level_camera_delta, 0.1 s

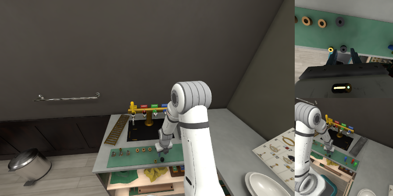R 111 733 396, 0 100 0, 95 0 31, 42. Base. Camera 806, 0 53 85, 100 0 0

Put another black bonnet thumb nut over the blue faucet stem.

R505509489500495500500 B500500500
